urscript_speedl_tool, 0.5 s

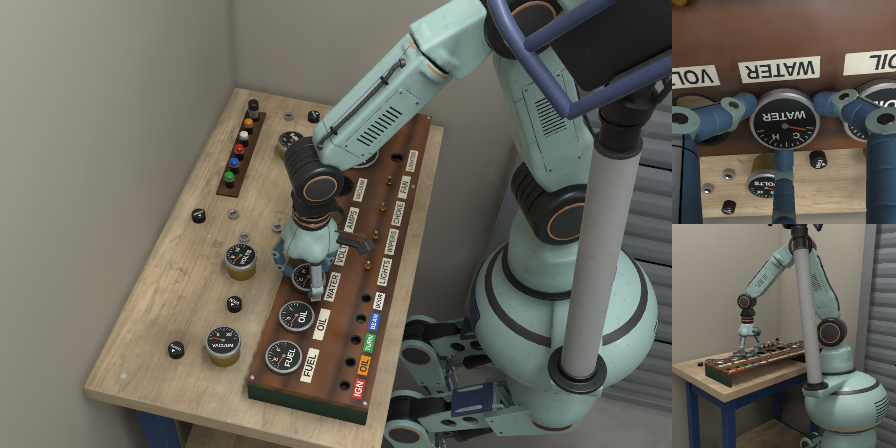R 9 1008 758, 0 100 0, -74 0 -67, 51, tips 0 -33 146, 29 17 146, -30 17 146. Camera 1084, 4 75 66, 100 -5 0

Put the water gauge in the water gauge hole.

speedl(in_tool([0.000, 0.000, -0.013, 0.00, 0.00, 0.00]), a=5)
rq_move(155)
set_thumb([0.000, -0.038, 0.011])
set_index([0.046, 0.025, 0.017])
set_middle([-0.048, 0.025, 0.016])
